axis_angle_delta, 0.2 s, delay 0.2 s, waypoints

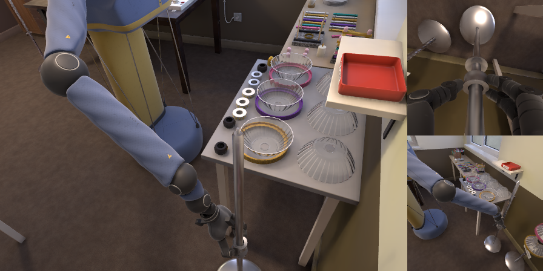R 912 -638 572, 43 11 -89, -25 97 0, 42, tips 0 -33 176, 15 31 178, -15 32 178. Base. Camera 1082 -972 1500, -42 56 -71, 85 51 -10

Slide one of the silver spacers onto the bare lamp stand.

position: 0.2 0.0 -0.6; rotation: -0.86 -0.38 0.34 0.5; gripper: 2.8; thumb: 0.0 1.4 -0.5; index: 0.0 -1.1 -0.3; middle: 0.0 -1.3 -0.4
base: -0.1 0.0 0.0
